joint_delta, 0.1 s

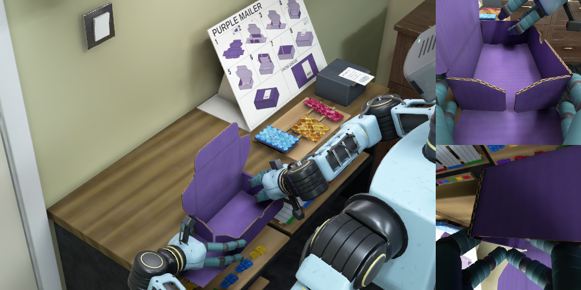R joints 62 17 -91 114 14 -112 7, 464 -44 854, 73 -27 -63, 25 96 -11, 8, tips 18 -17 130, 19 8 127, -19 5 125, -19 -9 129. L joints 6 35 -9 94 107 -77 9, 444 145 827, 8 -95 -29, -100 -9 1, 112, tips 19 69 129, 19 -68 130, -19 -69 130, -19 69 130. Torso joints 631. Base. Camera -275 907 1879, 54 -58 -61, -73 -69 1

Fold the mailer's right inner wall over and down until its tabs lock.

R505521540515562525454504t500497500i500503500m500505501r500497500 L499500500502500501501495t500499500i500503501m500500499r500500500 B500500500
